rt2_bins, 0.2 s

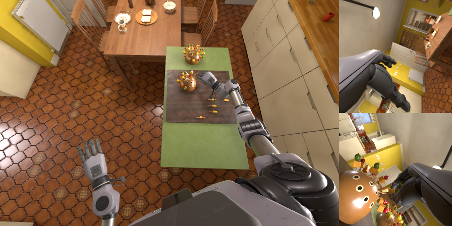R 624 -404 128, 84 10 -53, 37 60 70, 0, tips 15 36 124, 21 58 125, 5 45 63, -12 43 56, -28 40 51. L 331 315 261, 68 42 -61, -73 29 -62, 96, tips 15 12 123, 26 -105 124, 5 -106 125, -16 -106 122, -40 -102 103. Base. Camera 209 -18 840, 29 -11 -95, -35 -94 0

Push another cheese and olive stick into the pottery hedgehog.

0 130 130 128 122 120 129 254 128 128 128 128 128 128 128 128 128 128 128 128 128 128 128 128 128 128 128 128 128 0 128 128 128 128 128 128 128 128 128 128 128 128 128 128 128 128 128 128
